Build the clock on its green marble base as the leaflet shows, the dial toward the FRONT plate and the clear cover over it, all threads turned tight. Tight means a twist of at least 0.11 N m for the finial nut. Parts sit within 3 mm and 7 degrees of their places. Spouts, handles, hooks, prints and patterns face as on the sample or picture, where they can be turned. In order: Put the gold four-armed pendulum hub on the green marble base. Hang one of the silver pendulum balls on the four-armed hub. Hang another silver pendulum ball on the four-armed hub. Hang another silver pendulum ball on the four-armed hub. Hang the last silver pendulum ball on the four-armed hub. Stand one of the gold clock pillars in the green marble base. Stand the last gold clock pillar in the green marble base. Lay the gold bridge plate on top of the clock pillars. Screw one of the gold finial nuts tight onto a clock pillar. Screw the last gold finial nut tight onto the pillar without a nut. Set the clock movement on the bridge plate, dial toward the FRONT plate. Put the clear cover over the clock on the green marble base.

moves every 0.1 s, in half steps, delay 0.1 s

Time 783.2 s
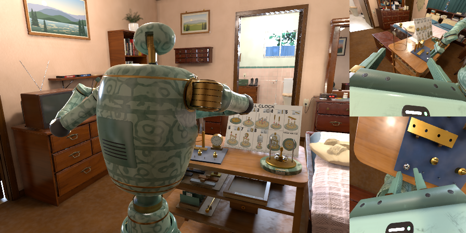C513 R511619564495596528598499518030e575548513 L416550598592526530528511405110e363571518

hold
hold
hold
R501508502
R500518504
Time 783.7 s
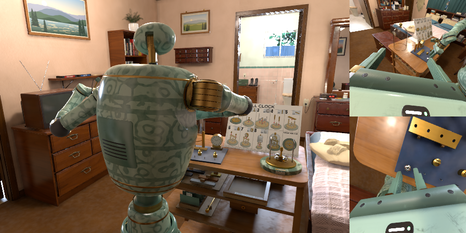C513 R511619565495596528598500518030e574549513 L416550598592526530528511405110e363571518

R498532508
R497540511
R499536510
R499526505
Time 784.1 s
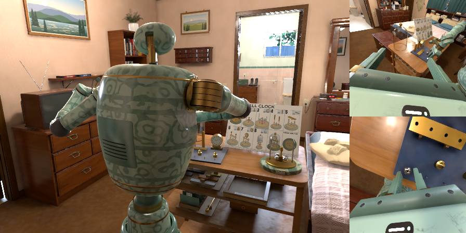C513 R511625566495596528598500518030e572553514 L416550598592526530528511405110e363571518

R499512503
hold
hold
hold
R500500500500500500470
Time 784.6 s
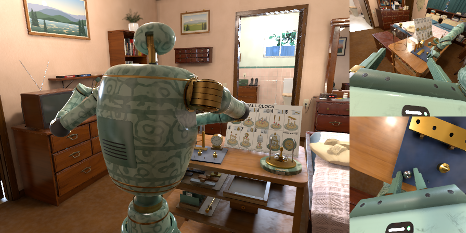C513 R511629567495596528598500518030e571555513 L416550598592526530528511405110e363571518

hold
hold
hold
R501494497
R501482497
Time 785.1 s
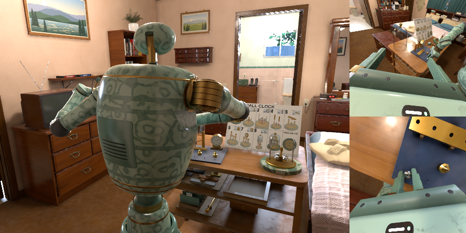C513 R511629567495596528598500518021e571555514 L416550598592526530528511405110e363571518

R509464499
R526446501500504500500e524458497
R554438501500512500500
R581444499500520500500
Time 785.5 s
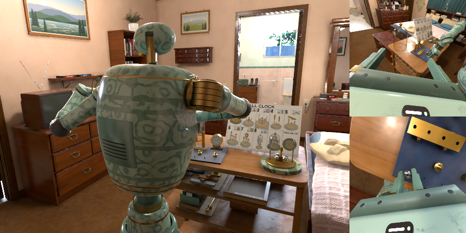C513 R513622567495596528598500517021e574550513 L416550598592526530528511405110e363571518

R598454498500526500500
R608460499500530500500
R610466498498530501500
R608466499499530498500
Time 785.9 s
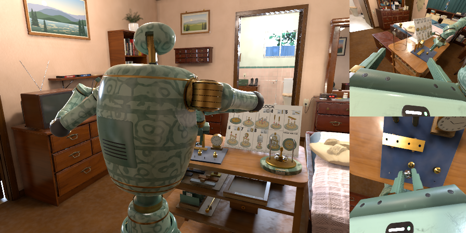C513 R532612567500596529600500500021e585543505 L416550598592526530528511405110e363571518

R609466496499530498500
R610466493500530500500
R609468489500530500500
R608466487500530500500
